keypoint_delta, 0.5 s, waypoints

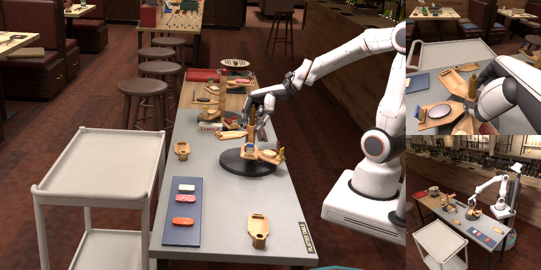R 220 625 1598, -31 87 -39, -79 -1 61, 13, tips 23 43 176, 23 90 178, 9 64 89, -14 61 79, -31 60 72. Base. Camera 789, 2 39 92, 100 -5 0

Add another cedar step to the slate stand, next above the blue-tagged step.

R500502501504501497497501502t499497500i500503500m500500500r500500500l500500500 B500500500
